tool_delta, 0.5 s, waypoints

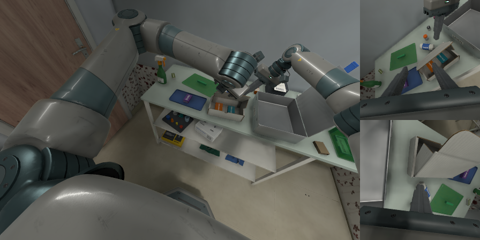R 379 459 566, -40 90 16, -86 -43 26, 0. L 201 340 458, 23 70 68, 70 36 -62, 74. Base. Camera 1267, 0 78 62, 100 0 0

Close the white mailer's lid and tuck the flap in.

R503542580475504503500 L547503512498496546518 B500500500
